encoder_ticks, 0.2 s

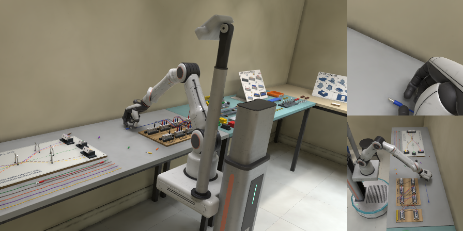R joints 19 33 94 35 27 -50, 747 -133 9, 2 17 -98, 99 -11 0, 6, tips 24 47 155, 25 87 157, 9 62 105, -14 57 94, -31 56 84. Torso joints 414. Base. Camera -766 1263 785, 61 -73 -31, -74 -66 12
2259,2423,3119,2448,2352,1478,6,24,47,155,25,87,157,9,62,105,-14,57,94,-31,56,84,414,0,0,2048

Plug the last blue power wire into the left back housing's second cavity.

2254,2431,3125,2474,2335,1463,6,24,47,155,25,86,156,9,62,105,-14,57,93,-30,56,84,414,0,0,2048
